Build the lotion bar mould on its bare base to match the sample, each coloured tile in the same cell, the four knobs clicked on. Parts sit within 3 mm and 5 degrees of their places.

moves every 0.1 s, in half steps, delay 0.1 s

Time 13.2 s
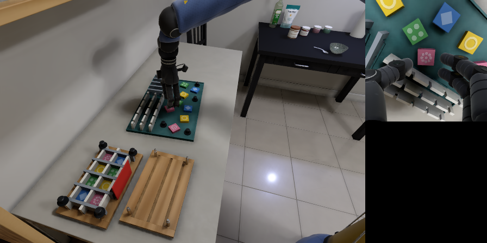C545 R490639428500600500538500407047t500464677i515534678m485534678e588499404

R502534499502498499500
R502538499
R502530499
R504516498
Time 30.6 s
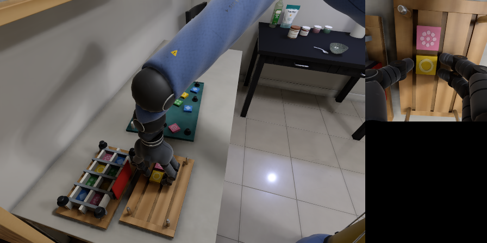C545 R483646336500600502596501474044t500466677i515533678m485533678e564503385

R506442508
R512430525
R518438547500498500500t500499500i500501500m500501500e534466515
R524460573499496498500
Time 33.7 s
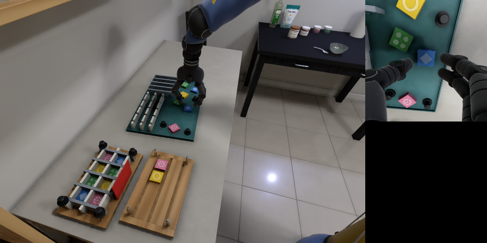C545 R512640428500600500599500487046t500465677i515534678m485534678e599483402

R502532499500498500500
R501536497
R499528498
R501516497
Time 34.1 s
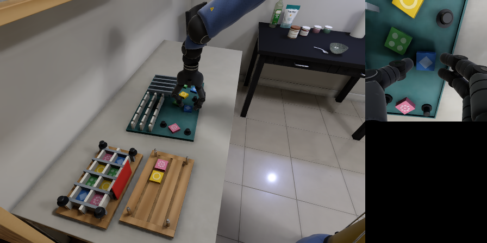C545 R512646428500600500599500488046t500465677i515534678m485534678e597486402

hold
hold
Rt500505500i500496500m500496500
Rt500506500i500495500m500495500
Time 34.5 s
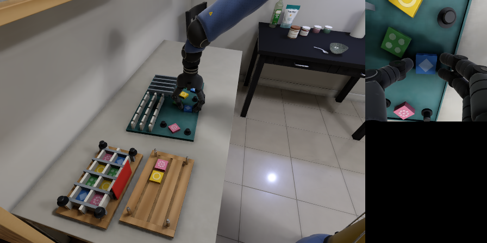C545 R512648428500600500599500488046t500465677i515534678m485534678e596488403

Rt500506500i500495500m500495500
Rt500505500i500495500m500495500
Rt500501500i500499500m500499500
Rt500504498i500497499m500497499
Rt500508497i500495498m500495498
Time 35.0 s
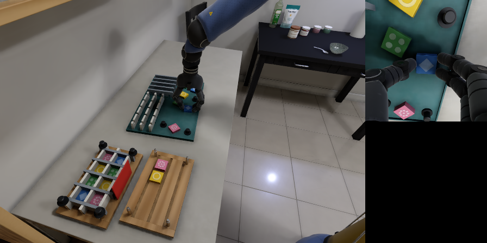C545 R512648428500600500599500488036t500471677i515529678m485529678e596488403

Rt500511497i500492498m500493498
Rt500510497m500493498
hold
hold
R500472496
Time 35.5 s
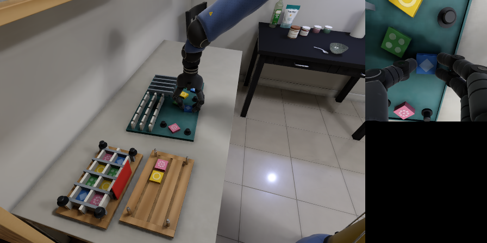C545 R512648428500600500599500488034t500472676i515528678m485528678e596488403

R499450489
R495444471500502500500
R487450451
R478468426499502498500e483498488
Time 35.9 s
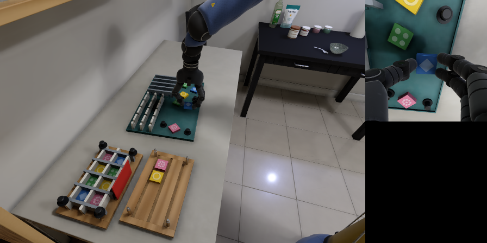C545 R511638423499600500599500487034t500472676i515528678m485528678e599481400

R473484411501504497500e472510489
R470492401502504499500
R472492400500504500500
R473492398498504501500
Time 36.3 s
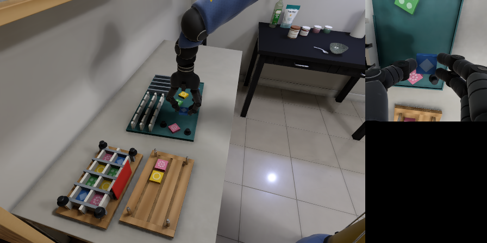C545 R504635404500600501599500485034t500472676i515528678m485528678e595481398

R472492400500504500500
R470492401500504500500
R471494398500504500500
R472492400500504500500e456530488
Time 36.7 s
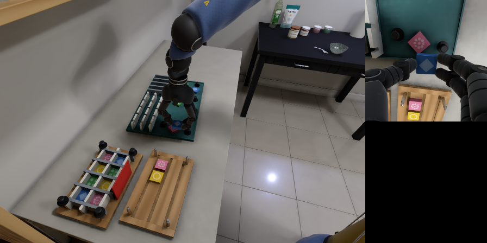C545 R498634385500600501598500482034t500472676i515528678m485528678e590482395

R472492400497504499500
R473492402498504501500
R473492402500504500500
R473492402500504500500
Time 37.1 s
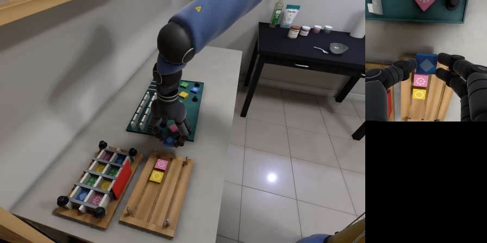C545 R491633362500600501598500479034t500472676i515528678m485528678e581487392

R472492400500504500500
R473492402
R473492402500504500500
R474492399
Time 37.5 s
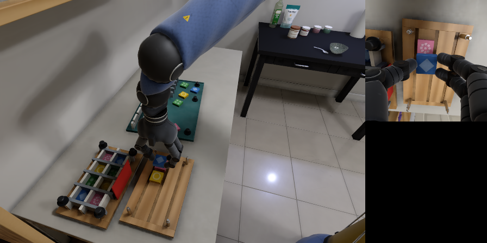C545 R484632338500600501597500476034t500472676i515528678m485528678e568495385

R474492404500504500500e442564472
R476492414
R481496429498502501500
R489506454
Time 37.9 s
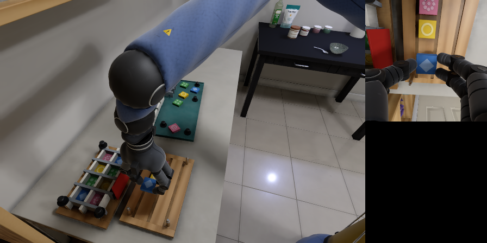C545 R478631319500600501596500473034t500472676i515528678m485528678e559504381

R495514476500502500500
R500510491
hold
hold
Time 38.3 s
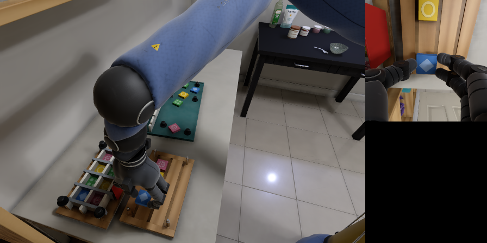C545 R476634313501600501596500472034t500472676i515528678m485528678e555510378

hold
hold
hold
R505496502
hold
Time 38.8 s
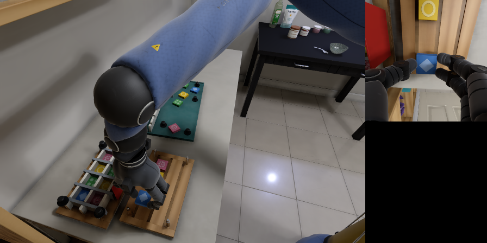C545 R476634312500600501596500472034t500472676i515528678m485528678e555510378

hold
hold
R501512502501498502500
R499528503
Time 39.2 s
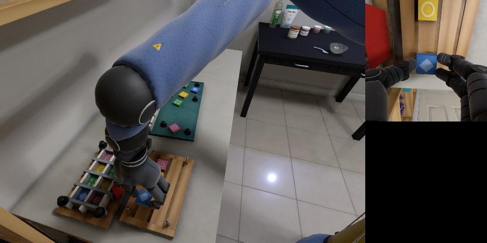C545 R476634313500600501596500472034t500472676i515528678m485528678e555510378

R501536502
R501536502
R503532501
R504524500
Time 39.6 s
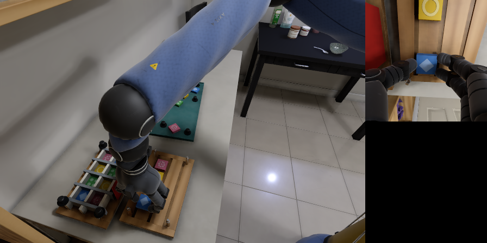C545 R476643313500600501596500473034t500472676i515528678m485528678e553514378

R504512500
hold
R503496501501500502500
hold
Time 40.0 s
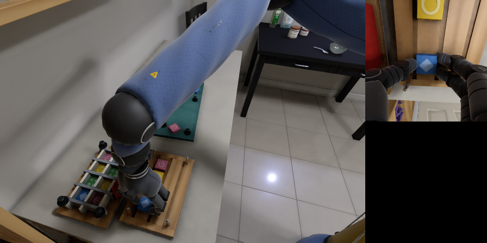C545 R476646313499600502596501473034t500472676i515528678m485528678e553516378

hold
R502498499
Rt500507498i500494498m500494498
R502496499t500502500i500498500m500498500
Rt500499500i500501500m500501500
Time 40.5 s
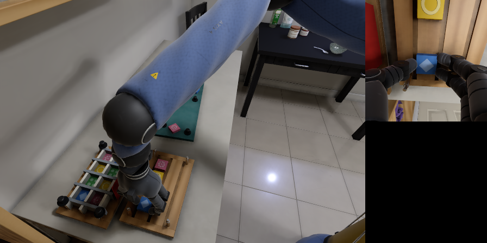C545 R476646313499600502596501473034t500472676i515528678m485528678e553516378

Rt500498500i500502500m500502500
Rt500497500i500504500m500504500
Rt500497500i500504500m500504500
Rt500497500i500502500m500502500
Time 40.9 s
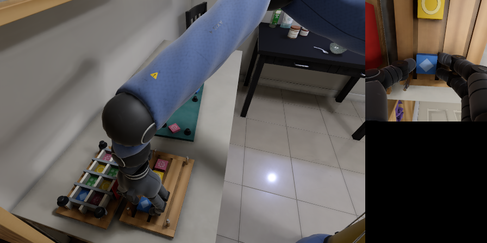C545 R476646313499600502596501473039t500469677i515531678m485531678e553516378

Rt500497500i500501500
hold
hold
hold
R504470503
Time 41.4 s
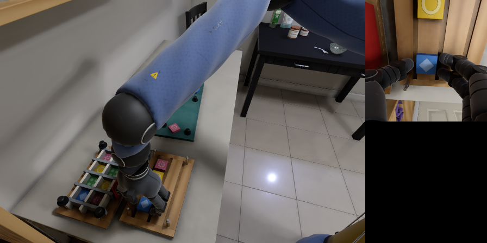C545 R476646313499600502596501473045t500466677i515533678m485533678e553516378

R504444509t500499500i500501500m500501500
R509436529499502498500
R514444553499504498500
R516466579500506500500
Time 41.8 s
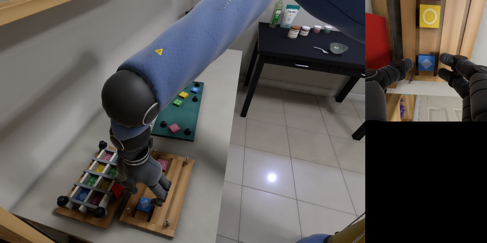C545 R477636318500600502596501472046t500465677i515534678m485533678e556509379

R518486598500508500500
R522496605497508499500
R522498607498508501500
R522500607500508500500
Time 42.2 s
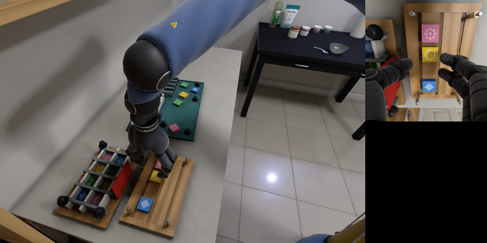C545 R481633339500600501594500466047t500465677i515534678m485534678e567497385

R523500609500508500500
R521500609500508500500
R521500608500508500500
R521500608500508500500e528496522
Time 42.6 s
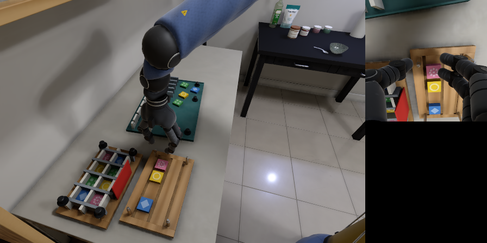C545 R486634366500600500592500460047t500465677i515534678m485534678e578489391

R522500607500508500500
R523500609501508502500
R522500607501506502500
R522500605500508500500
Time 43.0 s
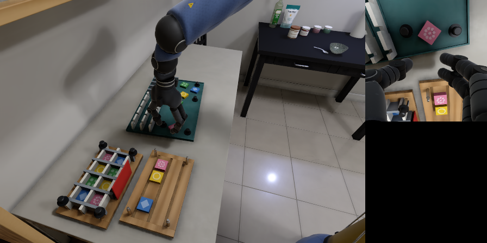C545 R490635387500600500589500455047t500465677i515534678m485534678e584487395

R522500605502508499500
R521500608502508499500
R521500608500508500500e508520516
R522500605501508502500
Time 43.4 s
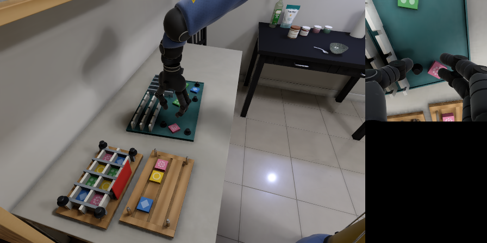C545 R494635411501600500586499450047t500465677i515534678m485534678e589487397

R521500603501508502500
R519500595500508500500
R517502583502506499500
R512512552503504501500
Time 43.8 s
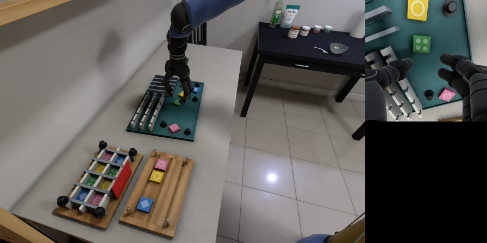C545 R499636436501600499583499444047t500465677i515534678m485534678e591490401

R505518524
R503510507
hold
R501496497
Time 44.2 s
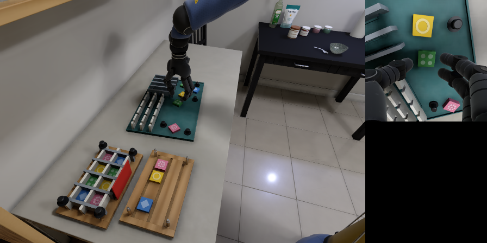C545 R500639440500600500583500444047t500465677i515534678m485534678e591492402

hold
R501498497
hold
R501498497
R500498496
hold
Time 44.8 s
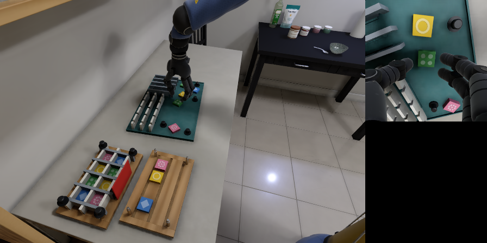C545 R500639439500600500583500444047t500465677i515534678m485534678e591492402

hold
hold
R501516497
R501534497
R501538497
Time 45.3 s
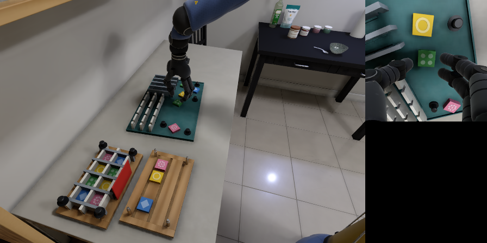C545 R500641439500600500583500444047t500465677i515534678m485534678e591493402

R501530497
R501514497
hold
hold
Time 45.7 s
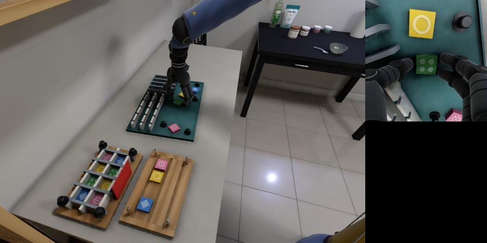C545 R499648439500600500583500444047t500465677i515534678m485534678e589497403

Rt500505500i500495500m500496500
R502498499t500506500m500495500
Rt500506500i500495500m500495500
Rt500506500i500495500m500495500
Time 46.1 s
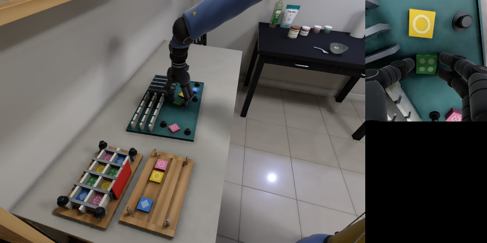C545 R500648439500600500583500444040t500468677i515530678m485531678e589497403

Rt500501500i500495500m500495500
Rt500504498i500497499m500498499
Rt500508497i500495498m500496498
Rt500512496i500494497m500494498
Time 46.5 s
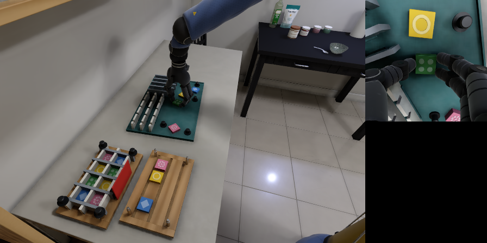C545 R500648439500600500583500444035t500471676i515528678m485528678e589497403

Ri500493498
Rm500493498
Ri500492498
hold
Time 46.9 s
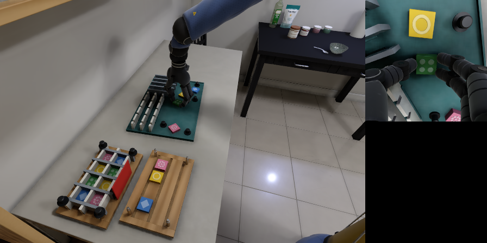C545 R500648439500600500583500444034t500472676i515528678m485528678e589497403

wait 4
R502496499
hold
hold
hold
R500476491
R498456481
R496458455502496499500e494490492
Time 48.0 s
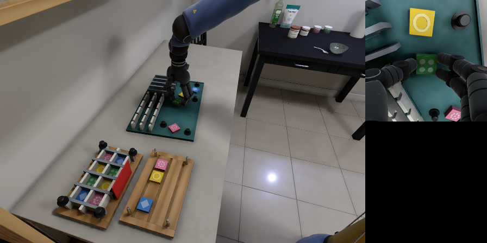C545 R499645438500600500583500444034t500472676i515528678m485528678e589496403

R490472427500494500500
R485482405500494500500
R483484395500492500500
R482484393499492498500
